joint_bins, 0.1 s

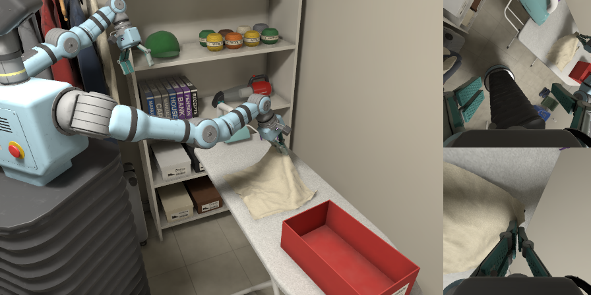R joints 53 32 43 10 -73 -88, 559 -537 983, 36 -30 -88, 82 -34 46, 1. L joints 100 -13 16 25 -114 15, 520 17 1235, -8 -34 -94, -12 -93 35, 120. Torso joints 428. Camera -481 -766 1624, 78 36 -52, 40 -92 -3

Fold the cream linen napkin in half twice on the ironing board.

127 128 138 129 111 140 0 129 128 125 128 130 127 255 128
